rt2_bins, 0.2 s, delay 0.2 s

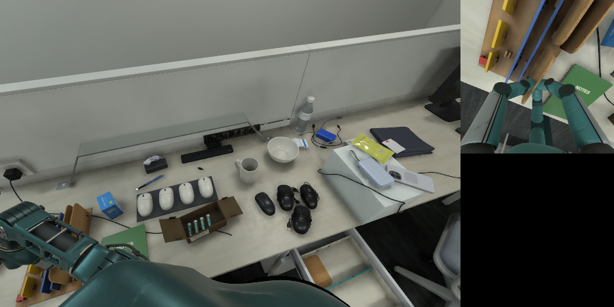R -147 550 855, 0 0 -100, 86 -51 0, 1, tips 0 -12 152, 6 4 152, -6 4 151. Base. Head 41 49. Camera 88 52 1511, 49 43 -76, 66 -75 0

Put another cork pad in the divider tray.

0 128 128 151 128 128 128 255 128 128 128 128 128 128 128 128 128 128 128 128 128 128
